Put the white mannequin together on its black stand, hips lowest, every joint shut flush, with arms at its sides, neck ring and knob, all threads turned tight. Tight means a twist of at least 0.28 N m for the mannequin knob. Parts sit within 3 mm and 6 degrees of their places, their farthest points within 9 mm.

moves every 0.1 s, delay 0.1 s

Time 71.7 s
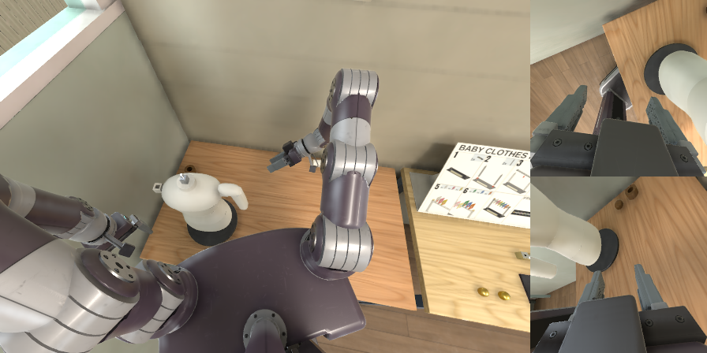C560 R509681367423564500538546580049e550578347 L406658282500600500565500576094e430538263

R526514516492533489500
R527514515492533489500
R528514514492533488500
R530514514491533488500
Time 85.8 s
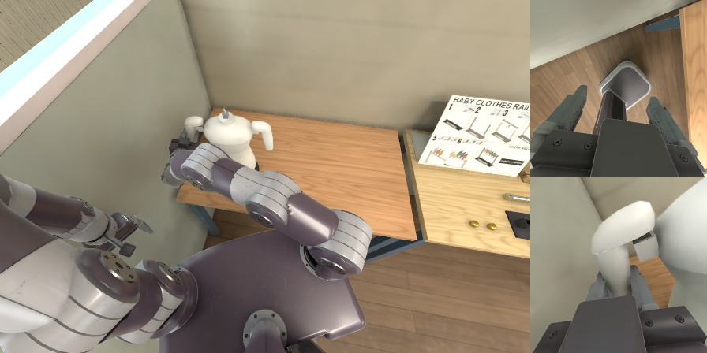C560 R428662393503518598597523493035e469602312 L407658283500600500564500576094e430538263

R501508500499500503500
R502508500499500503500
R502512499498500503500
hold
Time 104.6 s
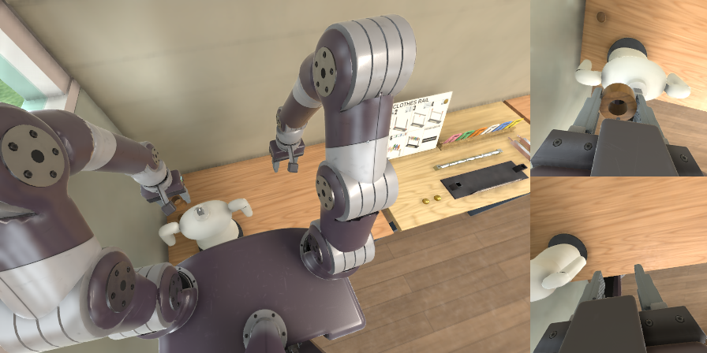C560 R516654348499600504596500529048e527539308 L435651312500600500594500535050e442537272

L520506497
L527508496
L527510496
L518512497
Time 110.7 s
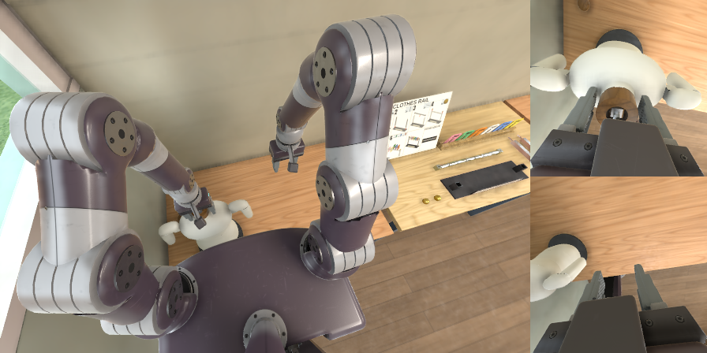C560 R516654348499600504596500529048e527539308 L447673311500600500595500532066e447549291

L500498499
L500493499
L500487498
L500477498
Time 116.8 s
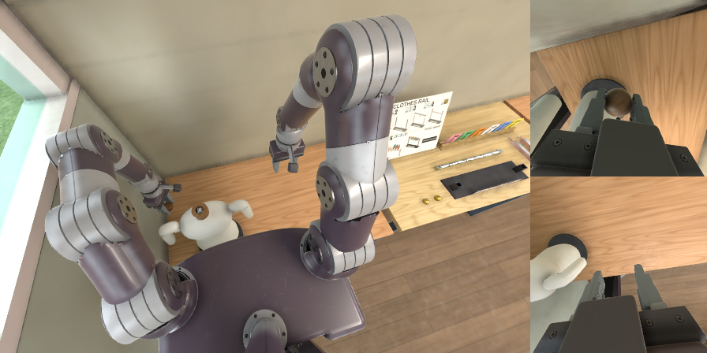C560 R516654348499600504596500529048e528539308 L404696326504599489495511599039e414579308

L516440484498470504500
L519442482499470505500
L522444481501469505500
L529448480503468505500
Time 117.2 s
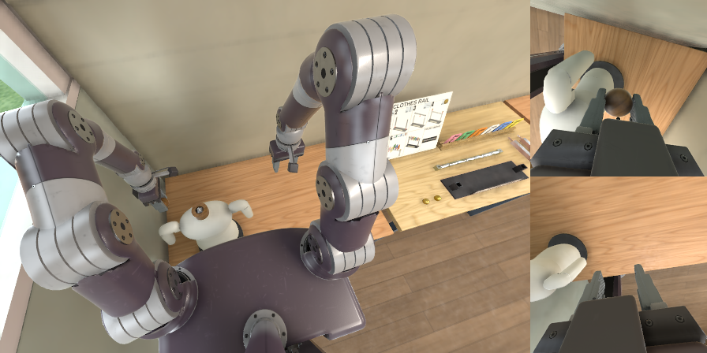C560 R516654348499600504596500529048e528539308 L413672319500600492451507587039e425556295

L535454480504466504500
L538463480504467502500e529468464
L537471482504470500500
L530480486504477499500
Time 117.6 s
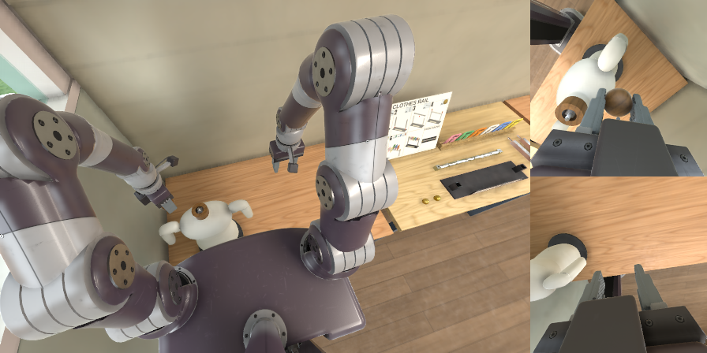C560 R516655348499600504596500529048e527540309 L426659312498600498420500560039e437542279

L521488489503484498500
L511494494501492499500
L504498498500497499500
hold
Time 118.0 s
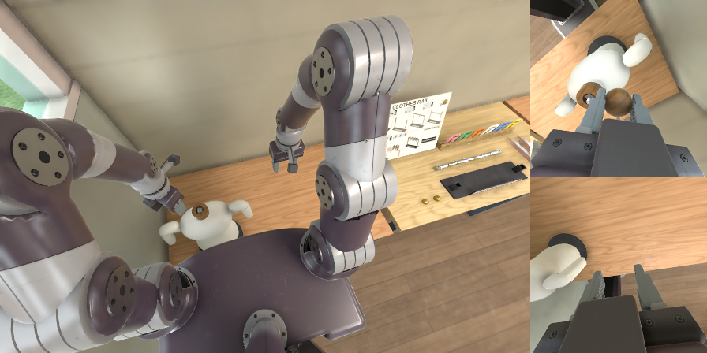C560 R516655348499600504596500529048e527539309 L432656310500600500412500547039e441540273

hold
L504500499500498500500
L510500499500495500500
L516501500500491500500
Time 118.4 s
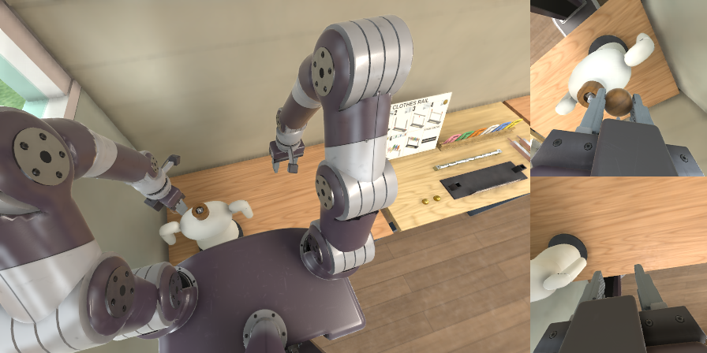C560 R516655348499600504596500529048e527539309 L434656310500600500410500544039e442540273

L521501501500488500500
L524502502500486500500
L524503502500486500500
L519505501500489499500
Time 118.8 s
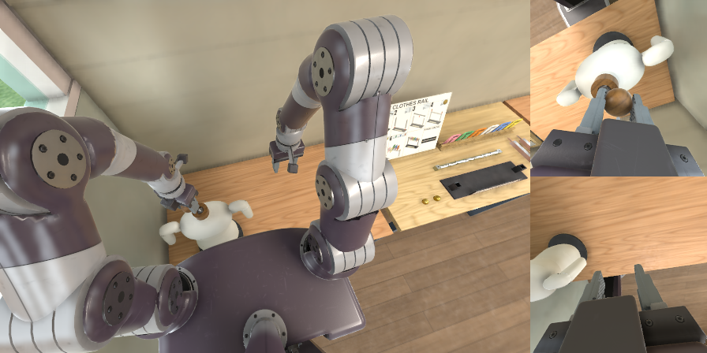C560 R516655348499600504596500529048e527539309 L444658311499600500403499524039e445540275

L513507500501493499500
L507508500501496499500
L503508499
L501508499500499500500
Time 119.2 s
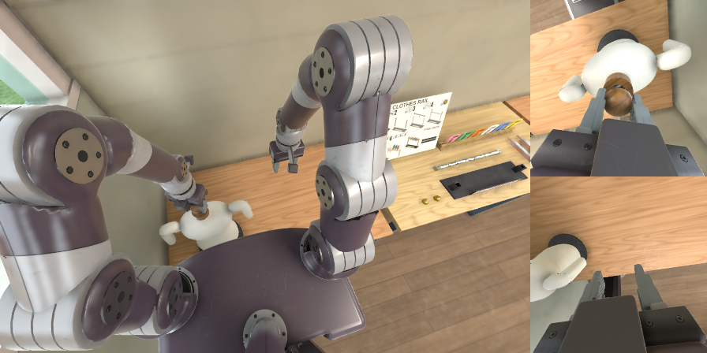C560 R516655348499600504596500529048e527539309 L447661311500600500402500518039e447542278

L500507499500503500500
L501504500500522500500
L501501500501542500500
L502500500501551500500
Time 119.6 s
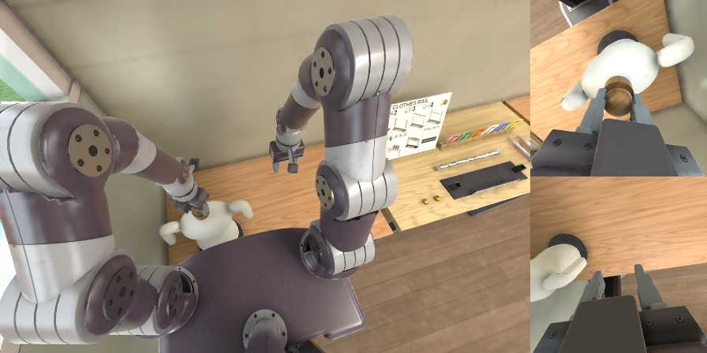C560 R516655348499600504596500529048e527540309 L447663311500600500417500556039e447543281

L502500500500552500500
L502500500500553500500
L502500500501553500500
L502500499500553500500
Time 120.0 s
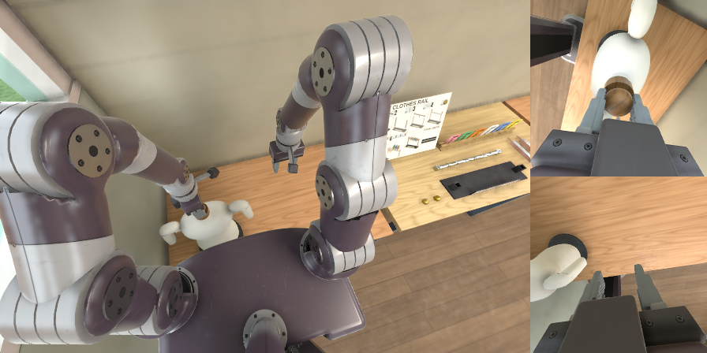C560 R516655348499600504596500529048e527540309 L447663311500600500472500596039e447543281

L502500499500553500500
L502500499500553500500
L502500499500553500500
L502500498500553500500
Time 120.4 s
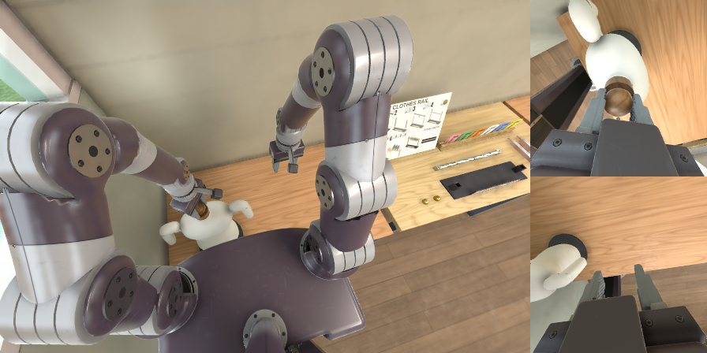C560 R516655348499600504596500529048e527540309 L447663311500600500557500582039e447543280

L502500498500553500500
L502500498500553500500
L502500498500553500500
L502500498500553500500
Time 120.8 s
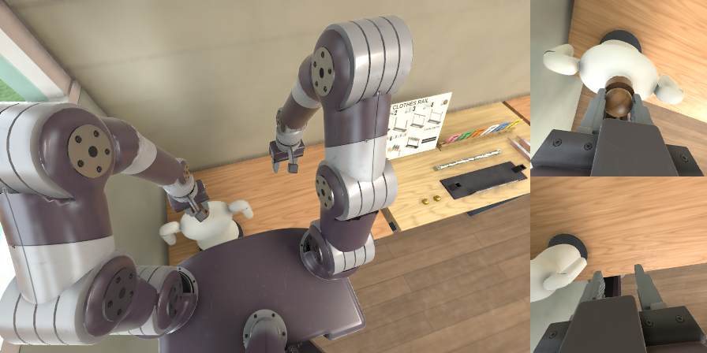C560 R516655348499600504596500529048e527539309 L447663311500600500596500527039e447543280

L501500497500553500500
L501500497500553500500
L501500498500552500500
L500500498500552500500
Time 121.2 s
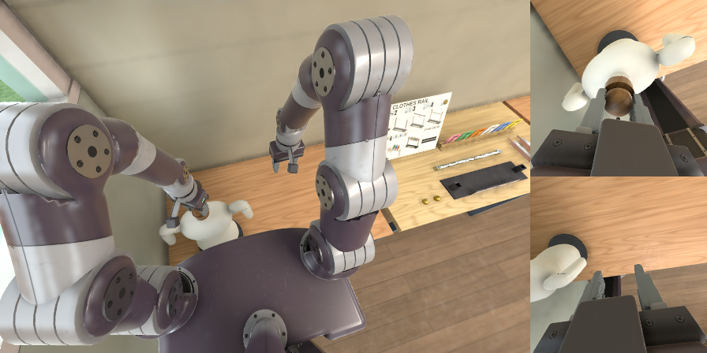C560 R516655348499600504596500529048e527539309 L447663310500600500587500451039e447543280

L500500498500553500500
L500500498500553500500
L500500498500553500500
L500500498500552500500
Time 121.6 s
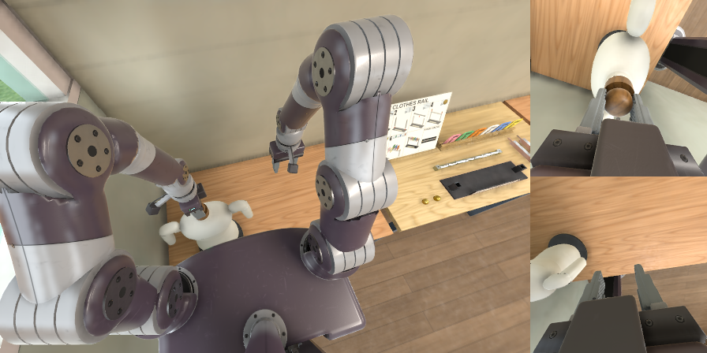C560 R516655348499600504596500529048e527539309 L447663310500600500516500401039e447543280

L500500499500552500500
L500500499500552500500
L500500499500552500500
L500500499500553500500
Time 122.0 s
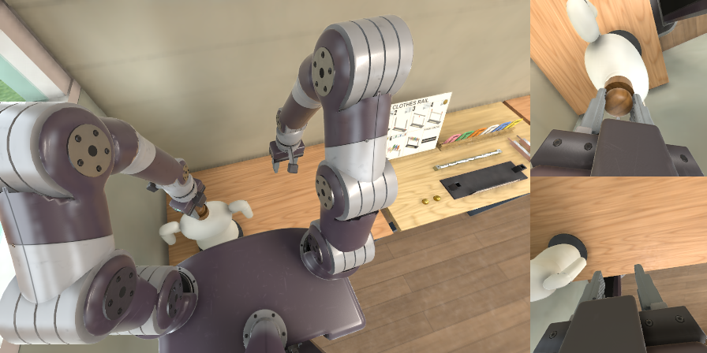C560 R516655348499600504596500529048e527539309 L447663311500600500441500419039e447543280

L500500500500553500500
L500500500500552500500
L500500500500548500500
L500500500500531500500
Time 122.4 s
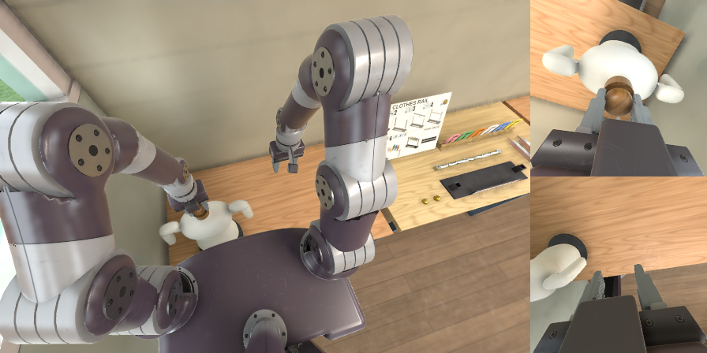C560 R516655348499600504596500529048e527539309 L447663311500600500404500473039e447543281

hold
hold
hold
L500500500500500500510
L500500500500500500509
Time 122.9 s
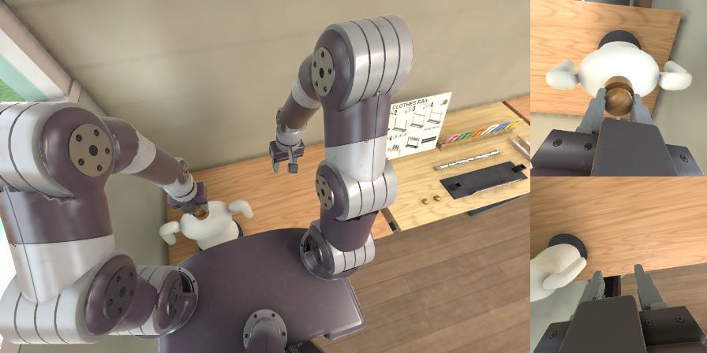C560 R516655348499600504596500529048e527539309 L447663311500600500401500483048e447543281

hold
hold
L500499498501487500500
L500499498501465500500
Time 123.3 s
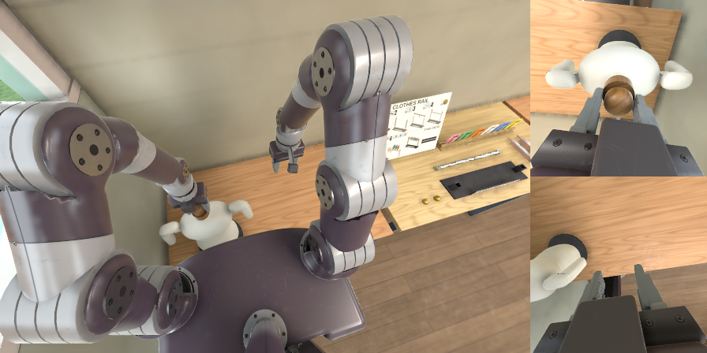C560 R516655348499600504596500529048e527539309 L447663311500600500402500480048e447543280

L500499498500450500500
L500500498500445500500
L500500499500445500500
L500499498500445500500
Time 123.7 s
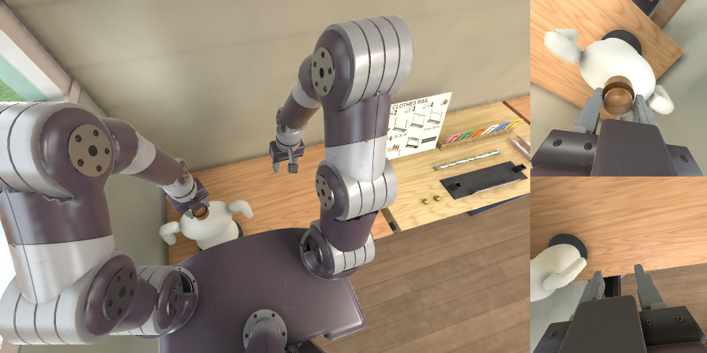C560 R516655348499600504596500529048e527539309 L447664311500600500441500420048e447543280

L500499498500444500500
L500499498500444500500
L501499498500445500500
L501499498500445500500
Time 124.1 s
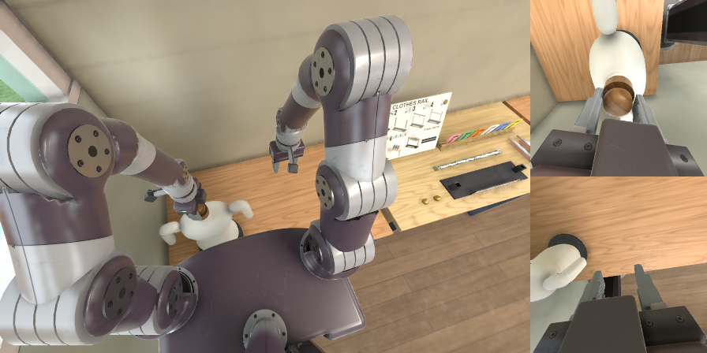C560 R516655348499600504596500529048e527539309 L447663310500600500530500405048e447543280

L501500498500445500500
L501500499500444500500
L501499499500444499500
L501499499500445499500
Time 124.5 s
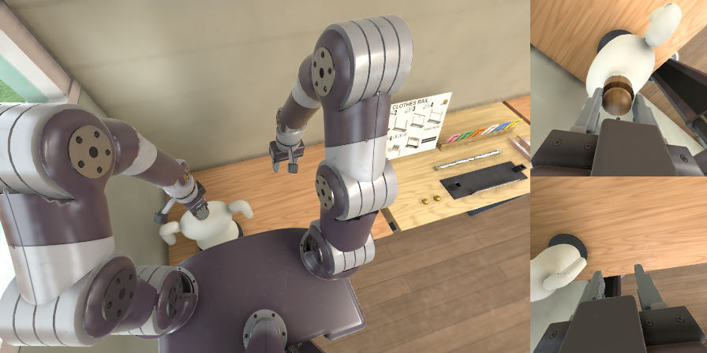C560 R516655348499600504596500529048e527539309 L447664310500600500586500449048e447543280

L501499499500445500500
L501500499500445500500
L501500499500445500500
L500499500500444500500
